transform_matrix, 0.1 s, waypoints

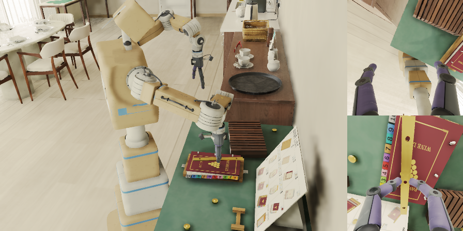R 326 -328 101, 0 -1 -100, 30 96 -1, 15, tips 0 -15 145, 0 16 146. L 395 111 304, 0 0 -100, 0 -100 0, 126, tips 0 75 146, 0 -74 147. Base. Camera -166 -1446 1007, 22 85 -48, 96 -28 -6
right matrix: -0.955 0.295 -0.004 0.326 0.296 0.955 -0.006 -0.328 0.002 -0.007 -1.000 0.101; gripper: 0.015; thumb: 0.000 -0.015 0.145; index: 0.000 0.016 0.146
left matrix: 1.000 0.000 -0.002 0.395 0.000 -1.000 0.002 0.111 -0.002 -0.002 -1.000 0.304; gripper: 0.126; thumb: 0.000 0.075 0.146; index: 0.000 -0.074 0.147
base: 0.000 0.000 0.000

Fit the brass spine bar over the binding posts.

right matrix: -0.876 0.481 -0.005 0.339 0.481 0.876 -0.003 -0.268 0.003 -0.005 -1.000 0.091; gripper: 0.000; thumb: 0.000 -0.004 0.141; index: 0.000 -0.001 0.139
left matrix: 1.000 0.000 -0.001 0.394 0.000 -1.000 0.000 0.111 -0.001 0.000 -1.000 0.304
